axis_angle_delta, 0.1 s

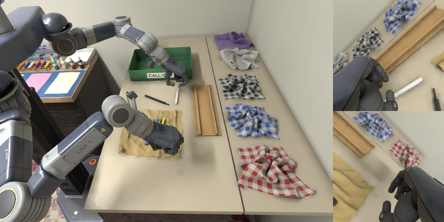R 552 -245 87, 0 0 -100, 99 14 0, 9, tips 18 30 106, 18 64 108, 6 43 74, -10 40 66, -22 39 60. L 582 125 56, 1 0 -100, -99 10 -1, 9, tips 17 -30 106, 18 -64 107, 6 -44 74, -10 -40 66, -21 -39 59. Base. Camera 602 -637 641, -7 71 -70, 100 4 -7

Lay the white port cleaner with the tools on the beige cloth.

right position: 0.0 0.0 0.0; rotation: 0.13 -0.33 -0.94 0.1; gripper: 0.9; thumb: 0.0 0.0 0.0; index: 0.0 0.0 0.0; middle: 0.0 0.0 0.0; ring: 0.0 0.0 0.0; little: 0.0 0.0 0.0
left position: 0.0 0.1 -0.7; rotation: 0.26 0.71 -0.65 0.2; gripper: 1.1; thumb: 0.0 0.1 0.1; index: 0.0 -0.1 0.0; middle: 0.0 0.0 0.1; ring: 0.0 0.0 0.0; little: 0.0 0.0 0.0
